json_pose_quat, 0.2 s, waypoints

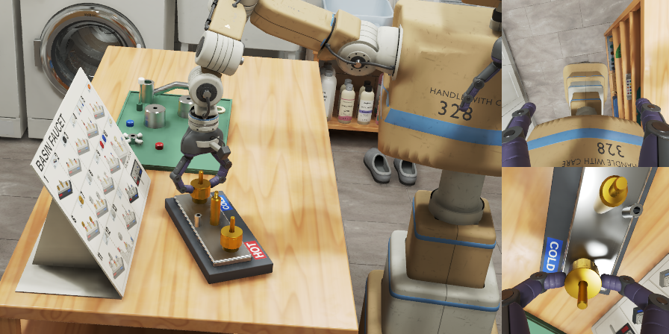R 288 -573 926, 0 0 -100, 67 -75 0, 36, tips 0 -29 130, 0 23 131. L 284 -8 1186, 0 0 -100, 0 -100 0, 126, tips 0 75 146, 0 -74 147. Base. Camera 1752 -336 1810, -87 -8 -48, -13 99 8
{"right": {"position": [0.288, -0.573, 0.926], "rotation": [0.001, 0.934, 0.356, 0.001], "gripper": 0.036, "thumb": [0.000, -0.029, 0.130], "index": [0.000, 0.023, 0.131]}, "left": {"position": [0.284, -0.008, 1.186], "rotation": [0.001, -1.000, 0.000, 0.001], "gripper": 0.126, "thumb": [0.000, 0.075, 0.146], "index": [0.000, -0.074, 0.147]}, "base": [0.000, 0.000, 0.000]}

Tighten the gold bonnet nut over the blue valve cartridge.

{"right": {"position": [0.287, -0.573, 0.926], "rotation": [0.000, 0.927, 0.375, 0.001], "gripper": 0.038, "thumb": [0.000, -0.031, 0.130], "index": [0.000, 0.025, 0.131]}}
